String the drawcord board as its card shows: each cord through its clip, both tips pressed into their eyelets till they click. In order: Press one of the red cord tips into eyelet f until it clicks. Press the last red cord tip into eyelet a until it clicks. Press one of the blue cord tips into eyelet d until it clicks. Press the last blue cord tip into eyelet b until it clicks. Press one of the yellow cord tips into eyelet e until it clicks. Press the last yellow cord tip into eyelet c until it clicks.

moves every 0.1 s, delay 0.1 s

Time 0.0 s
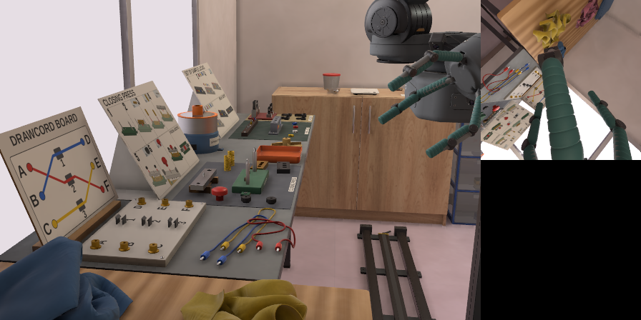C515 R561540471417550476518483403128e609447502

hold
B500504500
B500513500
B499527500
B499540500
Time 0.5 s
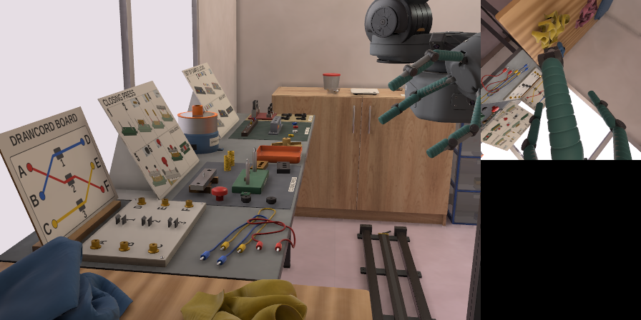C515 R560539467417550475518482403128e609447496

B499550500
B499557500
B499562500
B499563500
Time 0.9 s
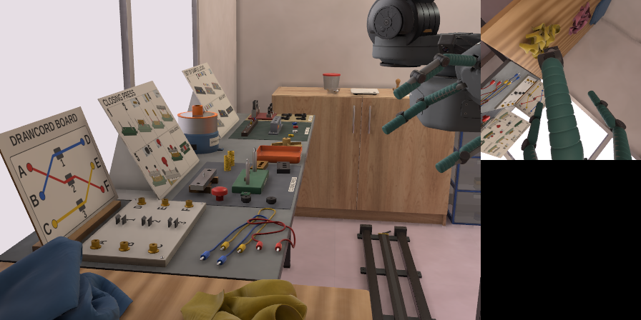C515 R556540442417550476518482403128e605447473

B499561499
B498556499
B499549500
B500539500
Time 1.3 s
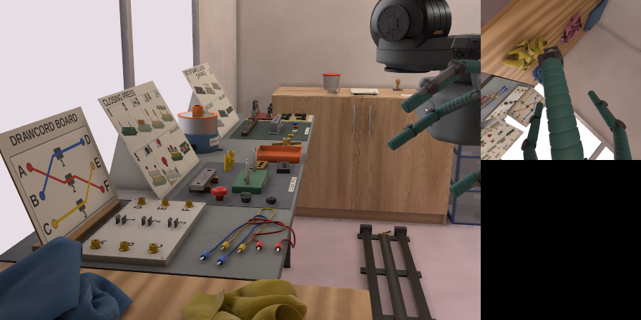C515 R552540417417550476517483403128e601447448

B499526500
B499513500
hold
hold
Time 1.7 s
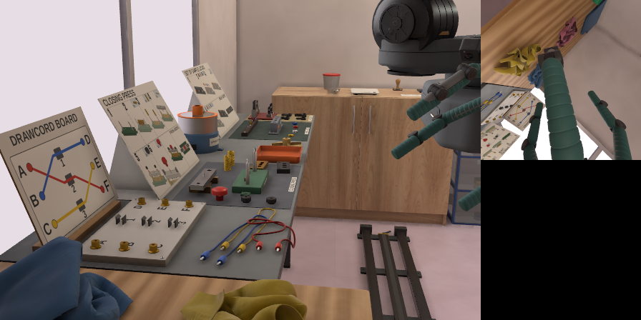C515 R551540410417550476517483403128e600447441

hold
hold
hold
hold
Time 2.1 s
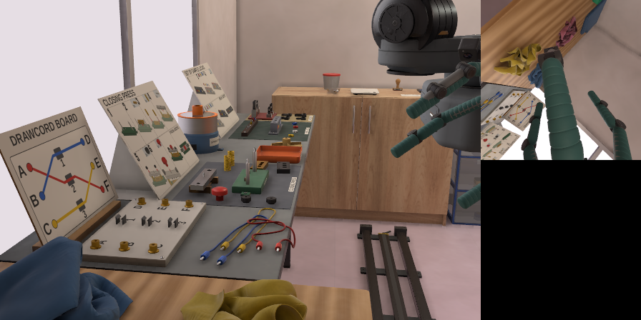C515 R551540410417550476518483403128e600447441

hold
hold
R499500500500501500500
R496500502500503500500
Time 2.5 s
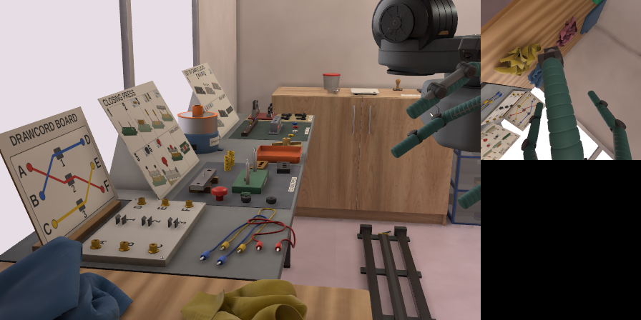C515 R551540410417550476517483403128e600447441

R492500505499505500500
R488500507498507500500
R484500510498510499500
R481500513498513499500
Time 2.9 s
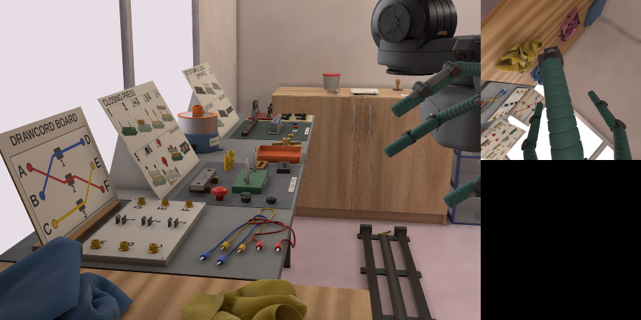C515 R546540413415550484506481402128e597447439

R479499516498516500500
R477499520497518500500e485501489
R475500523496520500500e482499488
R475500527496522500500e479499489
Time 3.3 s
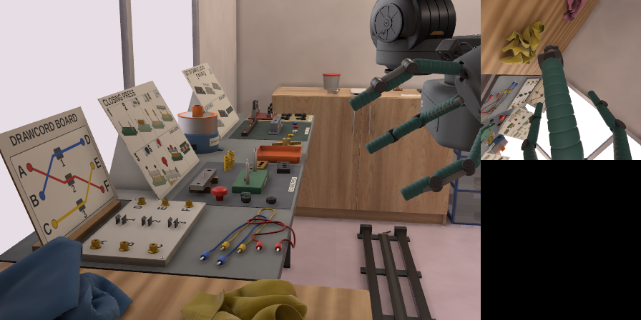C515 R536539422414550505480476405128e590447435

R475500532496525500500e475500490
R475500536496527500500e470500492
R477500539496529501500e468500495
R480501543496531501500e465502497
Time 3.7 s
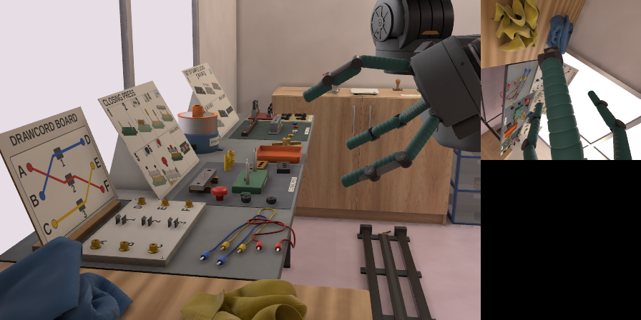C515 R525540437422551536445471422128e577447431

R484501545496533502500e464501496
R488501547495535502500e461499499
R493501547496536503500
R498501548496537503500
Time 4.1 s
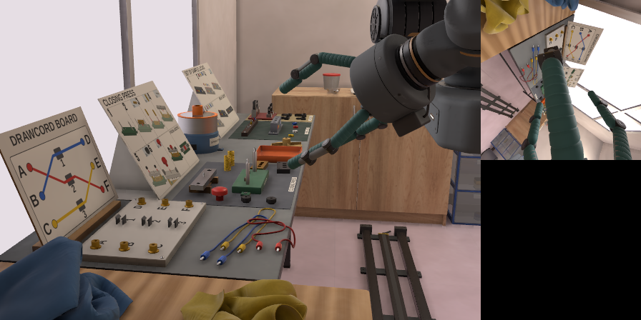C515 R520540456448553567414465462128e560447431

R503501549497539503500e456501514
R507501546497540503500e455501517
R512502541497541504500e457500522
R516502537498541504500e459501526
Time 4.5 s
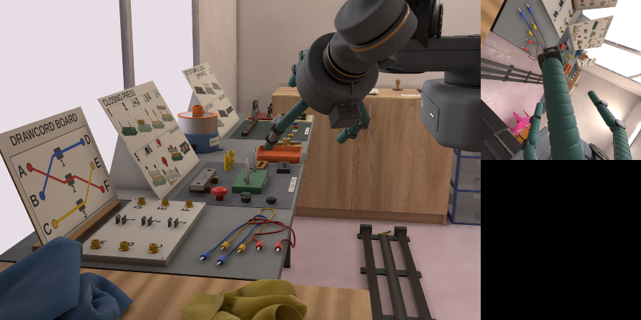C515 R523541476493555583411460519128e541447439

R519501533498542504500e461500532
R520501528498543503500e462500537
R520501522499543503500e466501541
R519501517500543503500e471502545
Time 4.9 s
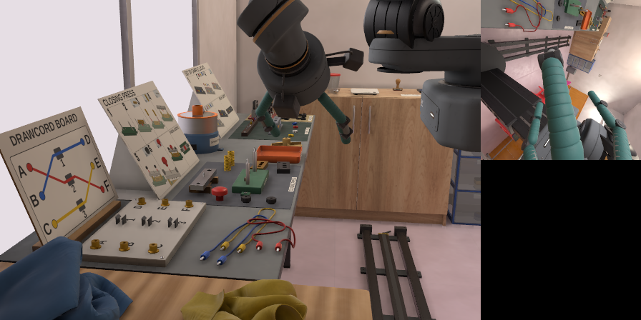C515 R531541488541558570443457570128e524447455

R517501512500543503500e475501548
R514501509500543503500e480500550
R510500506500543502500e485500552
R506499503500542501500e490501553
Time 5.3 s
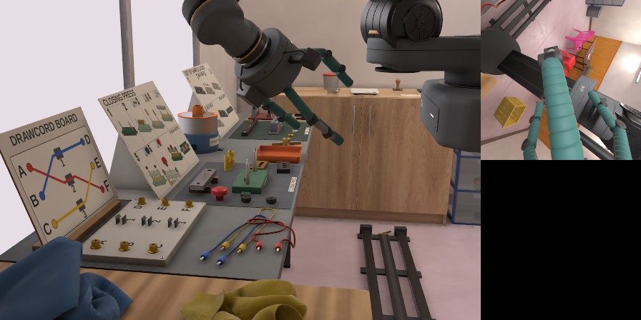C515 R537541492574560531499455590128e515448476

R502499502500541501500e495500552
R498499503500540501500
R494498504500540501500
R491497506499538501500e510500548
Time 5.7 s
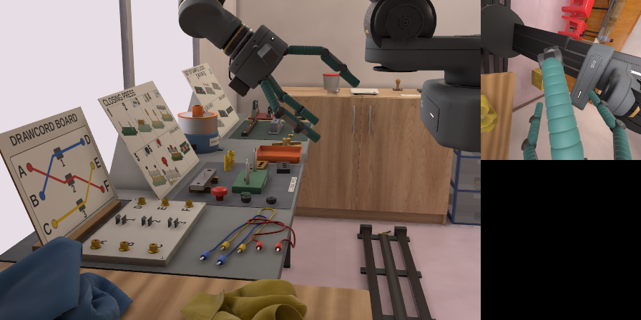C515 R536541493577561483552455573128e514448500

R489497509499537501500e514500544
R488497510499535501500e517500541
R486497513500534501500e519500540
R485496516499532501500e521500536
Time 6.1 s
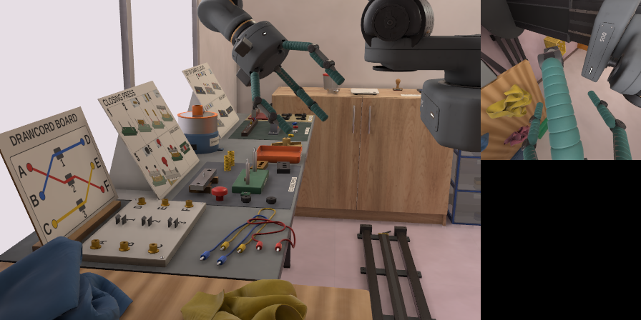C515 R530539497556562445583457536128e521448518

R486495519499530501500e522501532
R487495520499528501500e523500529
R489495520499527501500e524499526
R490495521498525501500e523501522
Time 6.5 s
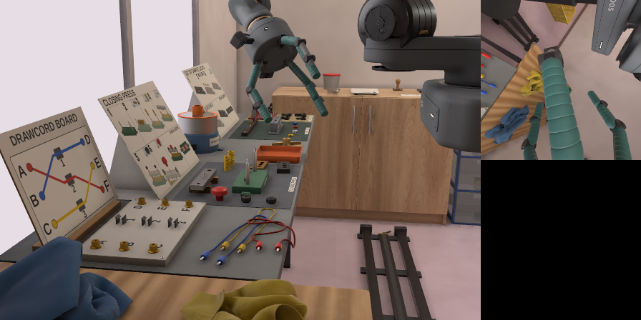C515 R524537506526561425591459498128e531448531

R492496522498522501500
R493496521499519500500
R494496519499517500500
R496496517499515501500
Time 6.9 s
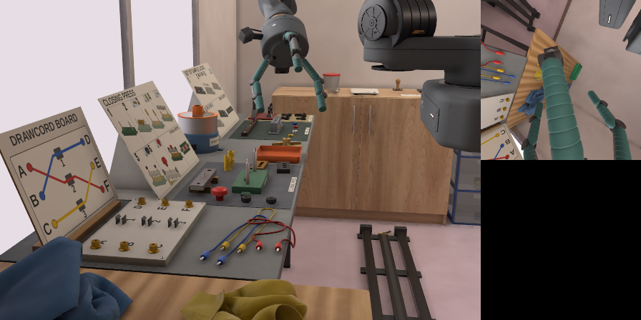C515 R521535515502559420587459472128e539448539

R498497515500513501500e514502507
R499498513500510501500e512501503
R499498509500507500500e508500503
R499499507500505500500e506499502
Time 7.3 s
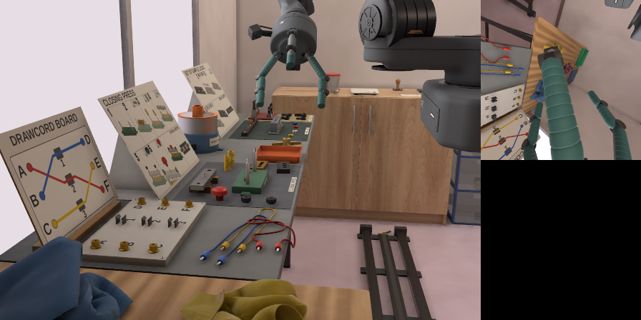C515 R520534521488559420581459458128e544448542

Re502502501
R500500501
R500500499500500500500
hold
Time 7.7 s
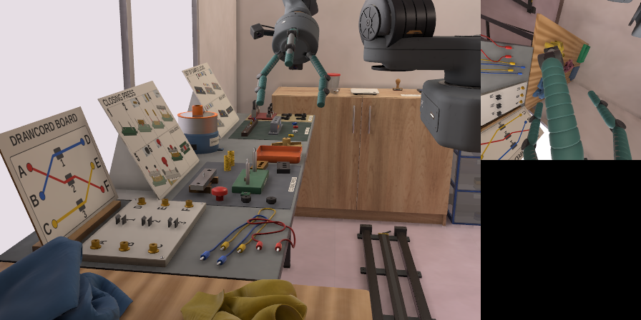C515 R520534522487559420580460457128e545449542

R500500500
hold
R500504500e500504501
R500510500e500510501
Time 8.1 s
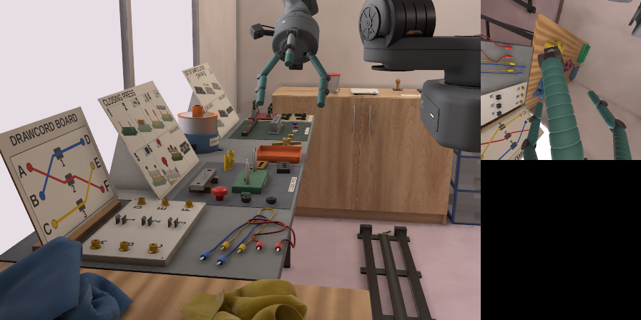C515 R520535522486559420580460456128e545449542

R500515500e500516500
R500520500e500520500
R500525499e499524502
R500527500e499525502
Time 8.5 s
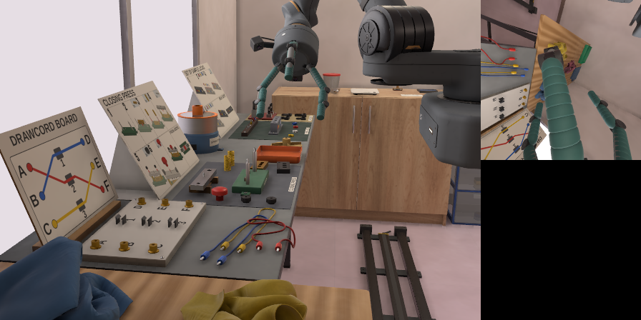C515 R520544522487559420580460457128e545458542

R500525500e499524502
R500520500e500520500
R500520500e500520500
R500520500e500520500
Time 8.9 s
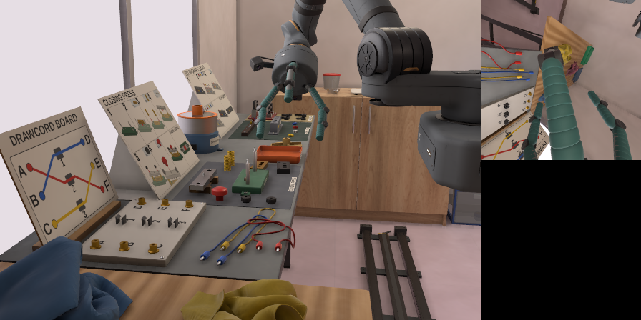C515 R520553522487559420581460457128e545467543

R500520500e500520500
R500518500e500519499
R500517500e500518500
R500518500e500518500
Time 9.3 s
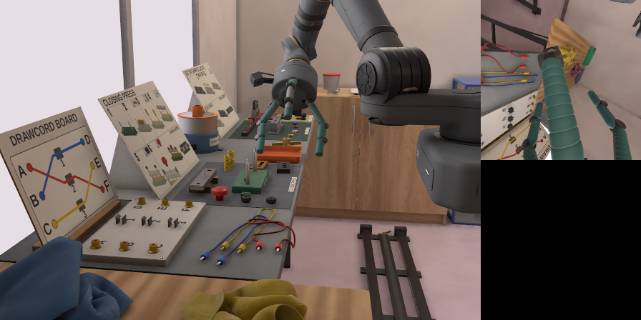C515 R520562522487559420581460457128e545475543

R500518500e500518500
R500517500e500518500
R500518500e500518500
R500518500e500518500
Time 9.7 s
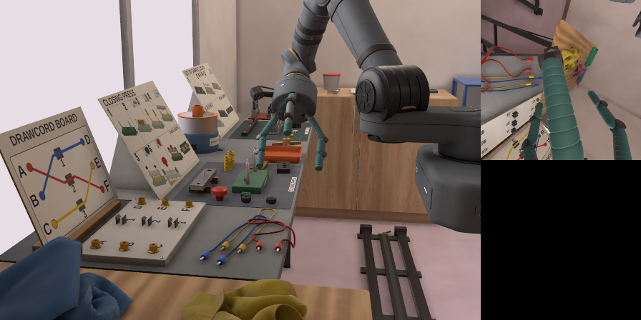C515 R520570522487559420580460457128e545483543

R500518500e500519500
R500517500e500518500
R500513500e501515499
R500507500e501510498
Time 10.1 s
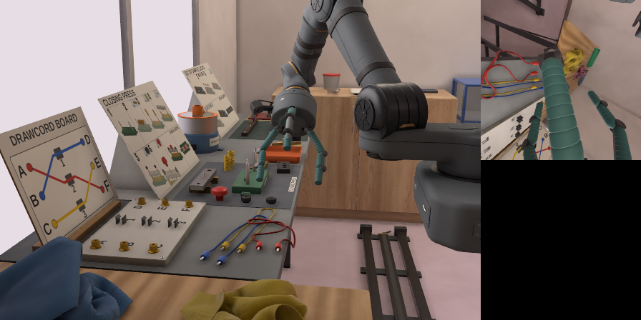C515 R520577522487559420580460457128e545491542

hold
hold
R500501500
hold
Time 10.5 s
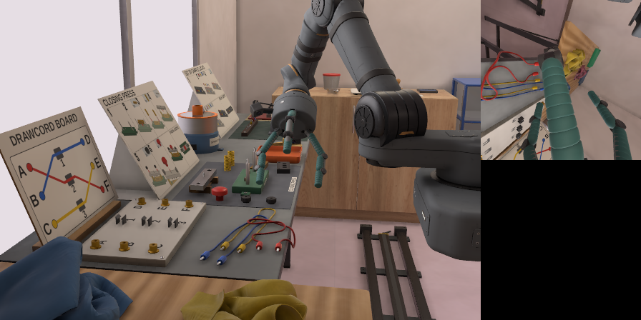C515 R520577522487559420580460457128e545492542

hold
R500508500500500500460
R500515500500500500460
R499518500500500500460
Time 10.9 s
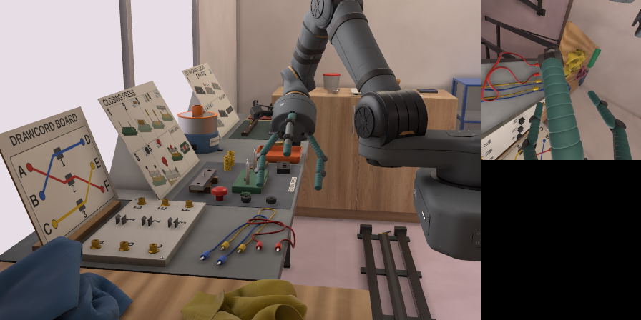C515 R520580522487559420581459457124e544493543

R499518500500500500460
R500518499500500500460
R500518500500500500460
R500518500501500500460
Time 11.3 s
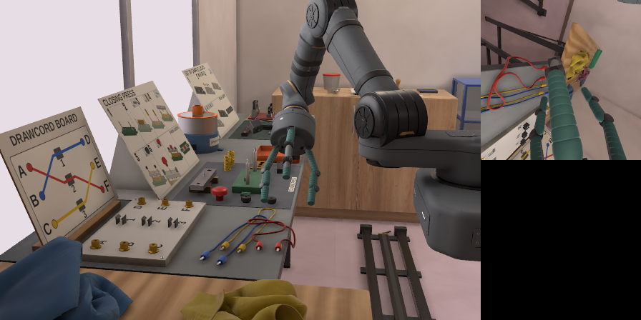C515 R520588521487558420581459457090e543499547

R499518500501500500460
R499518500500500500460
R500518500500500500460
R500518500501500500462
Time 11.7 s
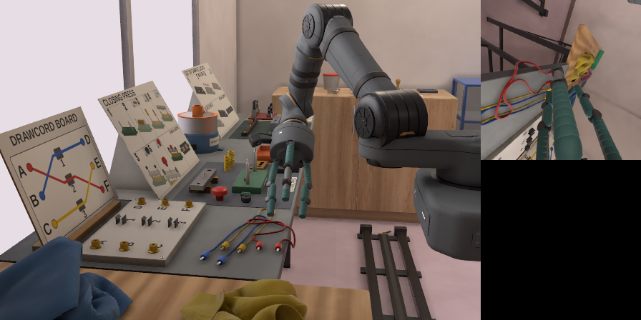C515 R519596521487558420581459457054e541504550

R500516500
R500510500
hold
hold
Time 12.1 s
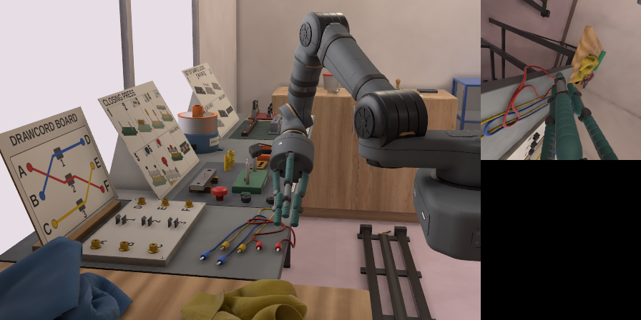C515 R519601521487559420581459457025e540507552

hold
R496502491
R492505483500501500500
R490507479
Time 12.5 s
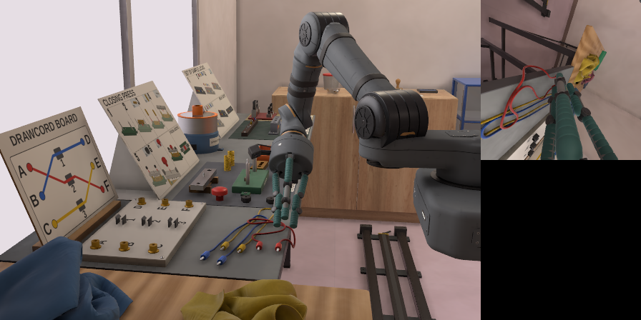C515 R518602518487559420580459457025e539507549

R491507481
R494508485
R496509490
R497509492
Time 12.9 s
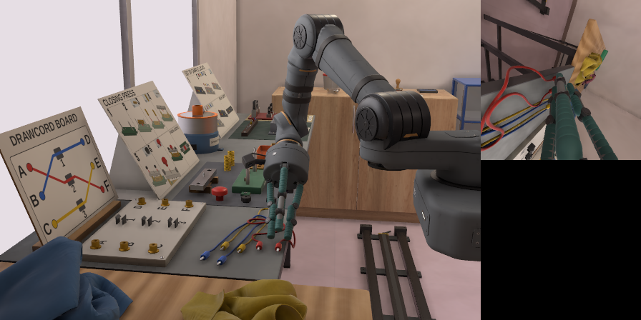C515 R515605511486559420580459456025e536509546

R499509494
R499507496
R500504499
R500503499
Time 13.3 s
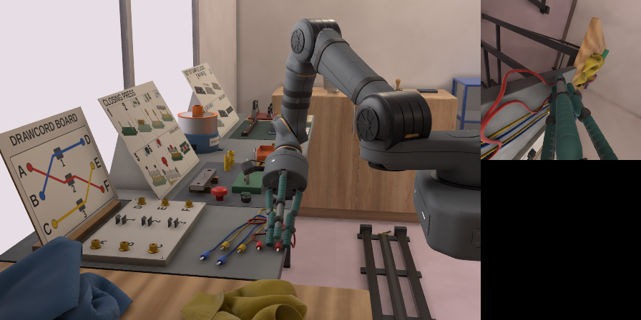C515 R515607509486558420580459456025e535510546

R500503499501500500490
R500503499501500500490
R500503499500500500490
R498502499500500500490
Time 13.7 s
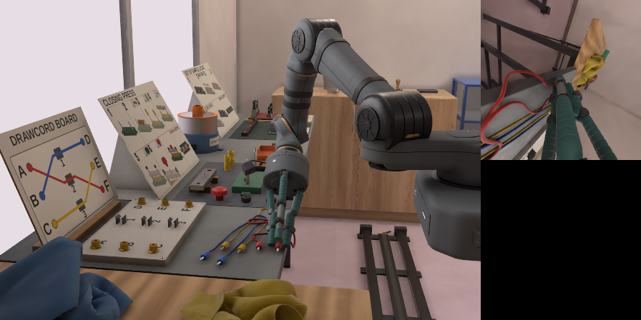C515 R515608509486559420580460456017e536510546

R497501499500501500483
hold
hold
hold
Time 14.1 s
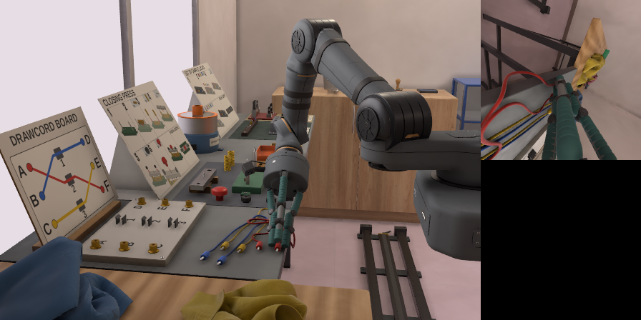C515 R515608509486559420580459456015e535510546

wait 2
R499489500503498501500
R498478501507497502500
R495475504510495503500
R490478507511494503500
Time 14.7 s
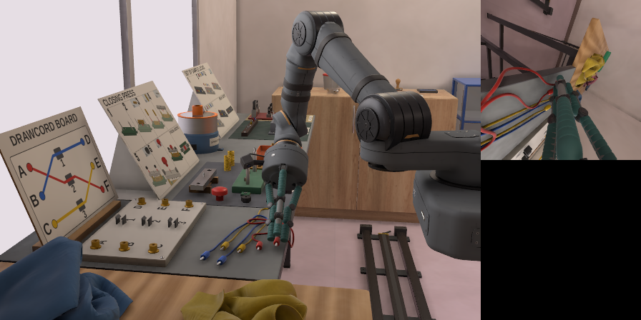C515 R514602510487564425582465455015e537501539

R483481511512493504500
R479484513514492504500
R478485514516492505500
R478484514516492505500
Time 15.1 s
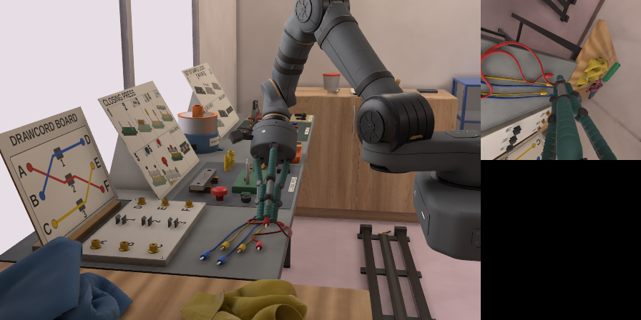C515 R507594514490578438589478459015e535491526

R478484515516493505500
R477484515516493505500
R477484515516492505500
R478484514516492505500
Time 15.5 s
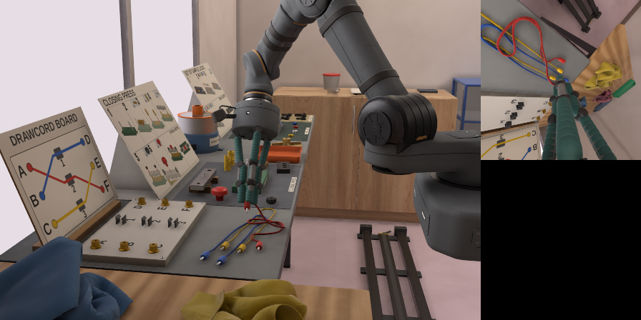C515 R497587521490590457594494466015e535485515

R477484515516492505500
R477484515516492505500
R477484515516493505500
R478483515517493505500
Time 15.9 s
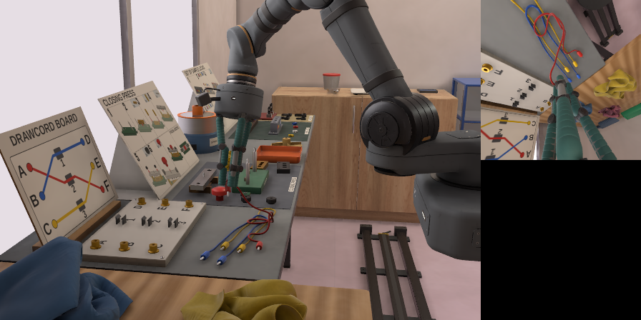C515 R487580527487597478597508479015e536482506

R478484515517492505500
R478486516516492505500
R480489518516492505500
R482492520517492505500
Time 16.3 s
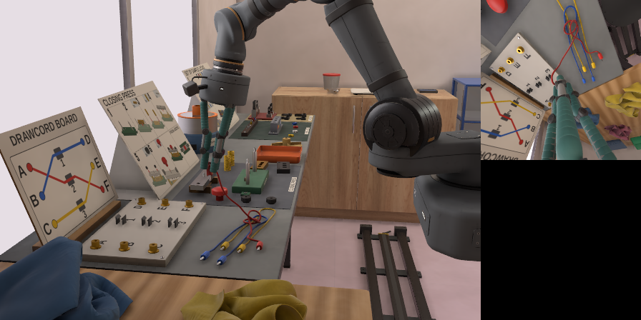C515 R478574534481598500598519493015e536481499

R484496521517492505500
R486500523517492505500
R488505527516493505500
R490508529516493505500e499507496
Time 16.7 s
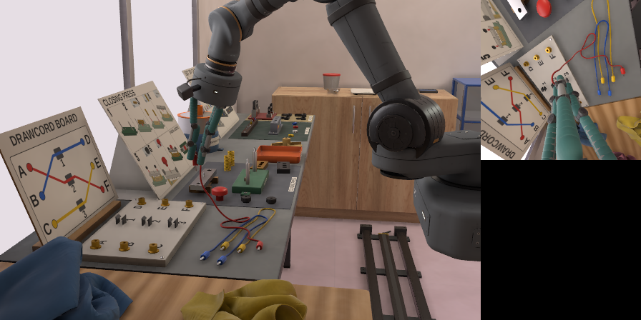C515 R471573543473594521596526511015e536481496

R492509529517493505500
R492511527517492504500
R493516524513494503500
R496524520509496503500
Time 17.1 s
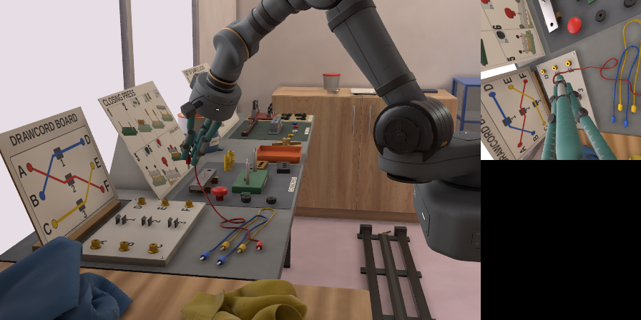C515 R466577555463585539592527528015e534486496

R499529514506497502500
R501530508
R502528505
R502525504
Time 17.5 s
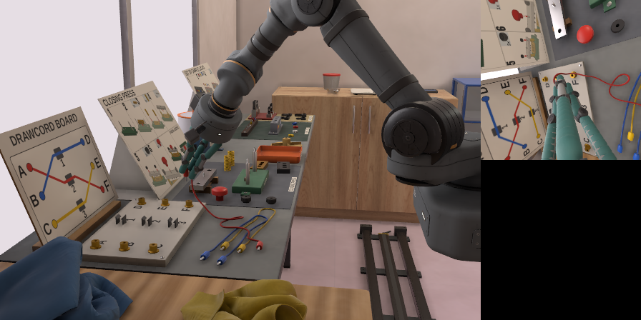C515 R465589560460581543590527533015e531494499

R502516502
hold
hold
hold
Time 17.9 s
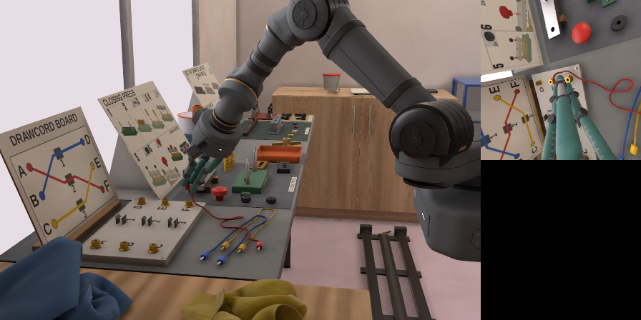C515 R466594561460581543590527533015e531497500

hold
R502503498
R503506496501500501500
R502507497
R501506499
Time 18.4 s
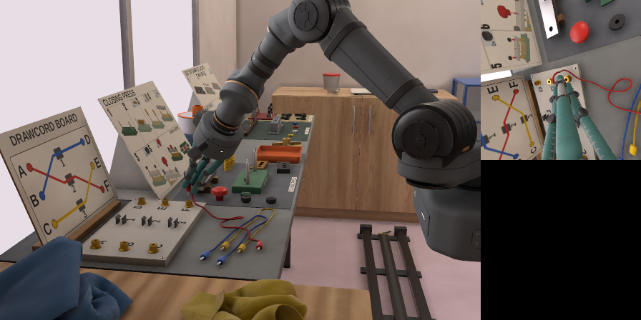C515 R467596560459580543590528533015e532499498

R500507500
R501508500
R501506500
R501506500
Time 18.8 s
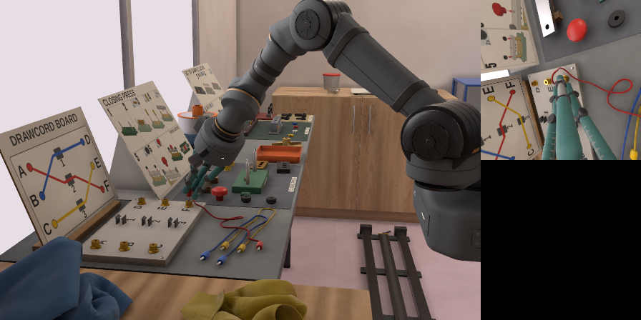C515 R467599560459580544590528533015e532502498

R501508499
R501510499
R501510499
R501511499
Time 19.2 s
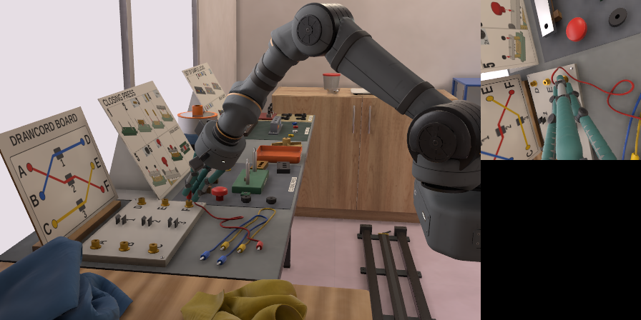C515 R467600560458579544590529534015e533504497

R501513499
R501514499
R502515499
R502515499
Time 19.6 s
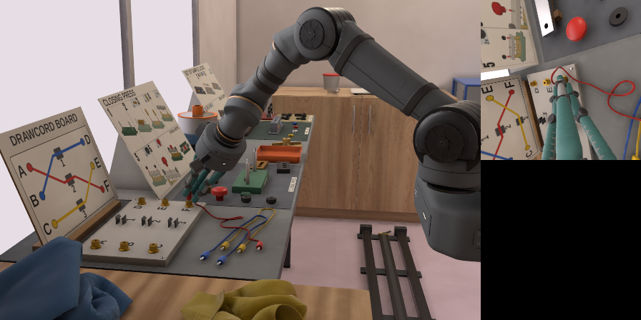C515 R467601560457578545589529534015e533506497

hold
hold
hold
R502508498
R502504498
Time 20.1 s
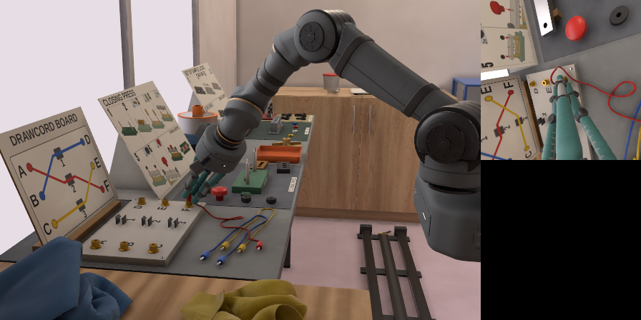C515 R467601560457579545589529534015e533506497

R502501498
R502498498
hold
hold
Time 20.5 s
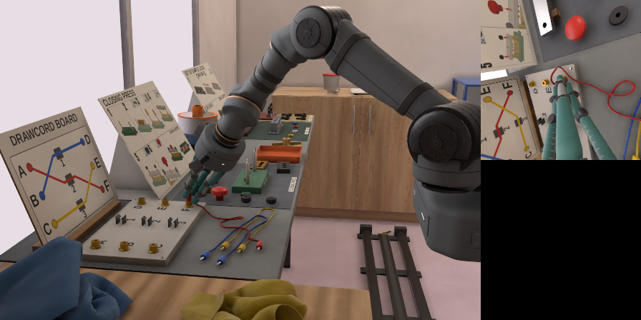C515 R467601560459580544590528533015e532504498

R503497498500500499510
R503496497
R505493496
R505491495
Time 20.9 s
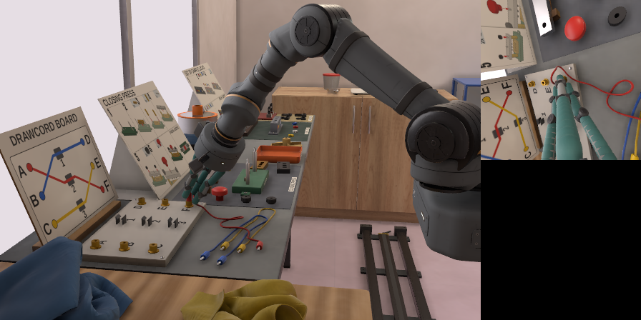C515 R467600559460580544590527533022e533503497

R504489495
R503487495
R502491497
hold
